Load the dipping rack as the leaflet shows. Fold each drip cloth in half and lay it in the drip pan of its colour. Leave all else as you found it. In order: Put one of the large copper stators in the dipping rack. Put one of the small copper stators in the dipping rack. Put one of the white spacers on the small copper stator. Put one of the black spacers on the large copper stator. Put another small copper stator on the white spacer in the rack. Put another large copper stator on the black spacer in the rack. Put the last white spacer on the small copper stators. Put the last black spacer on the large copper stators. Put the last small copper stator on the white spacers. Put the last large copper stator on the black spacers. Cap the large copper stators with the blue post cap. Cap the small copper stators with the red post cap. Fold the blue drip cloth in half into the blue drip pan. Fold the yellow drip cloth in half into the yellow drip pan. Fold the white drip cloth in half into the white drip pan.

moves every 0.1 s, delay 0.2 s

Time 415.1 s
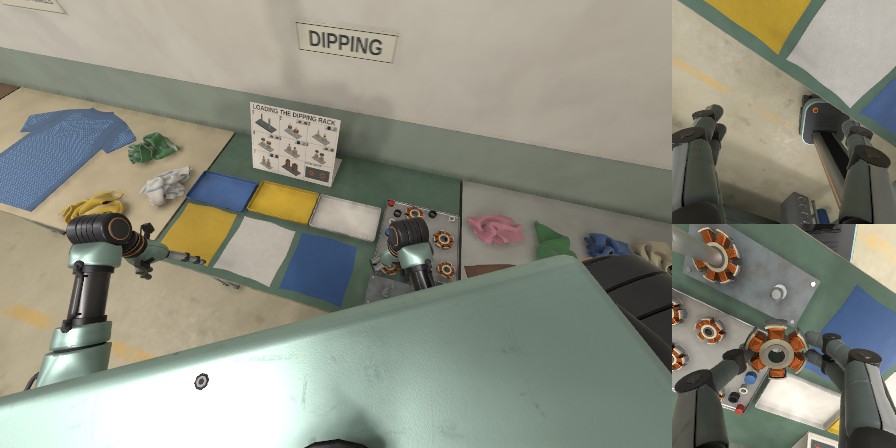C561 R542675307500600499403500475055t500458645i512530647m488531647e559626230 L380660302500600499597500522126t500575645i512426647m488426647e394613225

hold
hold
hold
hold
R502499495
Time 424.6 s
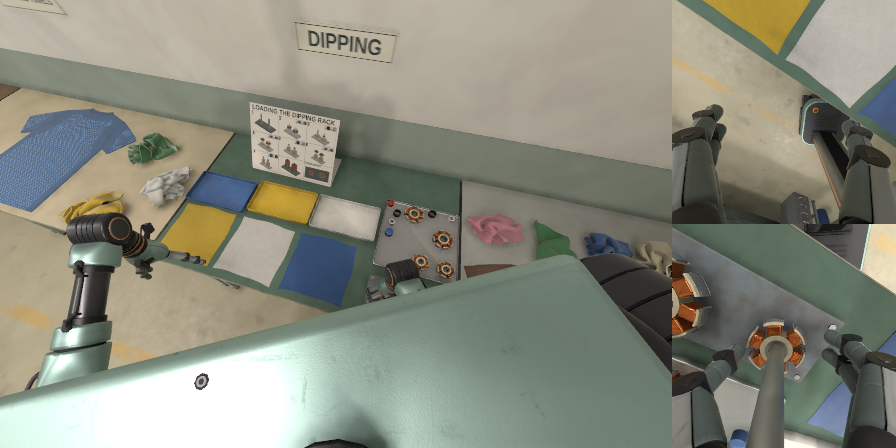C561 R544705293500600499403500475086t500448645i512552646m488551647e561622219 L380660302500600499597500522126t500575645i512426647m488426647e393613225

R501465500
R500458500
R500454499
R501452502500501500500t500503500i500497500m500497499
R504461514500503500500t500505501i500495501m500497500
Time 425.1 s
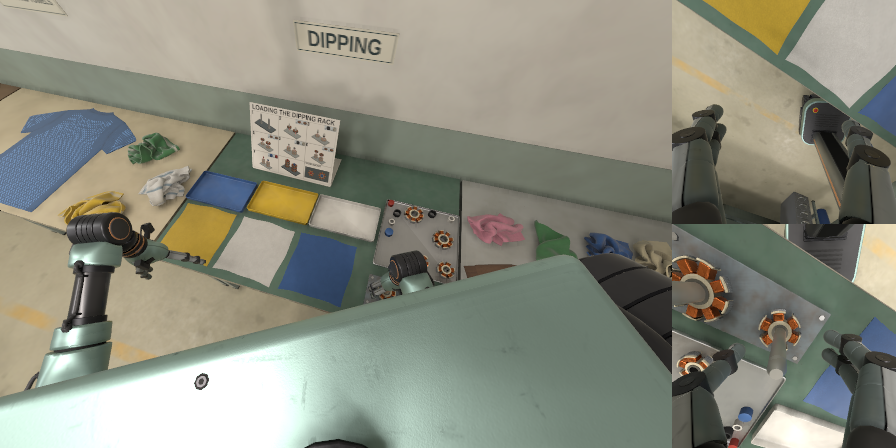C561 R544688293500600499403500474086t500448645i512551646m488551647e560620216 L380660302500600499597500522126t500575645i512426647m488426647e393613225

R507474529500505500500t500503501
R510489540500507500500t500503500i500496500m500496500
R512499545499508500500t500502500i500495500m500495500
R513503546499509500500
R512502546500509501500t500506500i500495500m500495500
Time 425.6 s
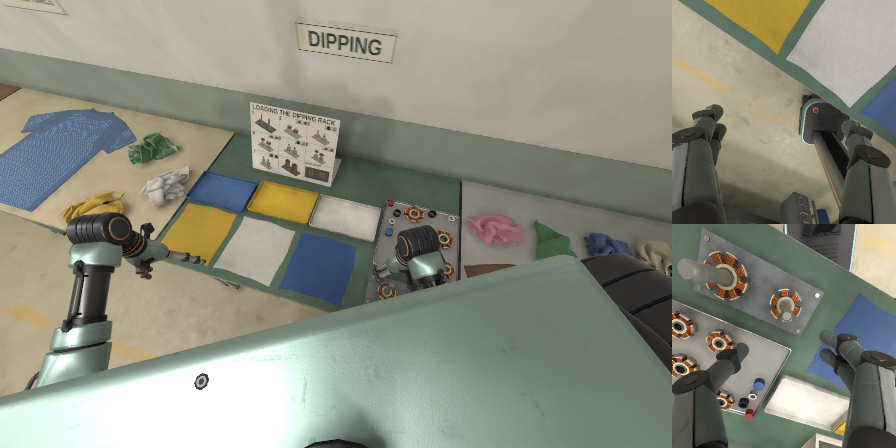C561 R547674306500600499402500482077t500452646i512546647m488547647e569626233 L380660302500600499597500522126t500575645i512426647m488426647e393613225

R511502544501508501500t500508500i500495500m500495500
R511502545501508500500t500506500i500495500m500495500
R510504544500508500500t500504500i500495500m500495500
R510507544500508500500t500505500i500495500m500495500
R510510542501508500500i500495500m500495500
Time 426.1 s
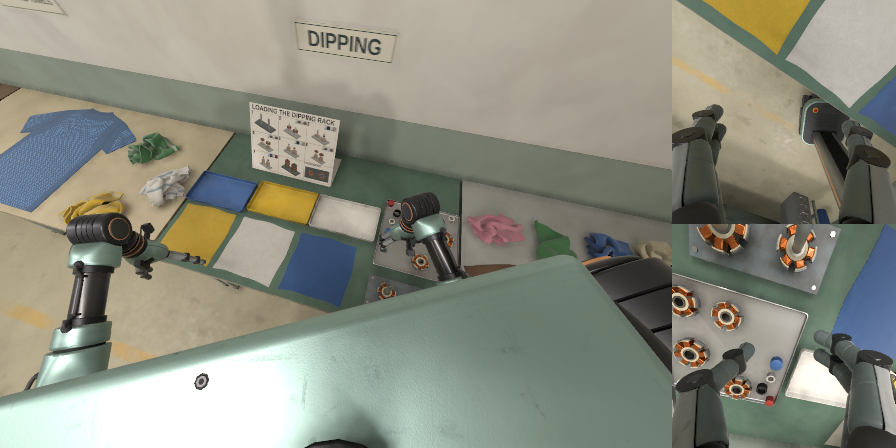C561 R553676330500600498400499498063t500459646i512539647m488540647e575626257 L380660302500600499597500522126t500575645i512426647m488426647e393613224

R511513542501509500500t500508500i500495500m500491500
R510517541501509500500t500505500i500495500m500495500
R509520539501508500500t500505500i500495500m500495500
R509523537501508500500t500505500i500495500m500495500
R509526536501508500500t500502500i500498500m500498500
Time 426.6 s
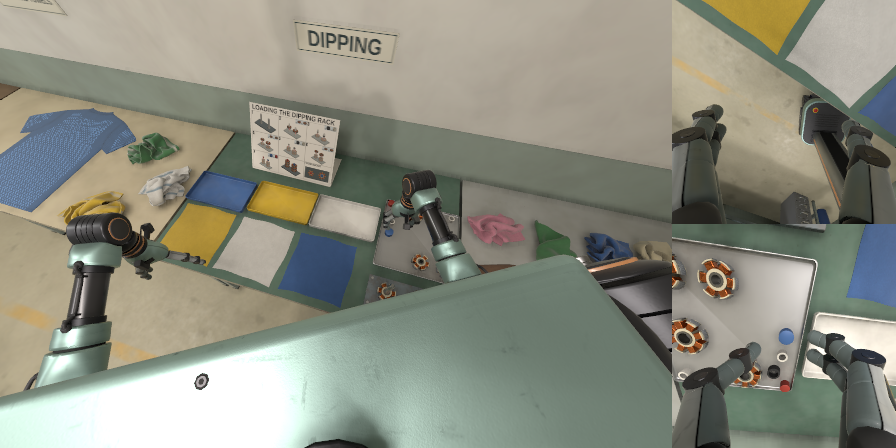C562 R558683352499600498401499513048t500467646i512532647m488532647e572623276 L380660302500600499597500522126t500575645i512426647m488426647e393613224

R508529532501508499500t500509498i500494499m500493499
R507532527501507499500t500503499i500497499m500498499
R504532517t500501500i500498500m500498500
R502529508
R500521501501500500500
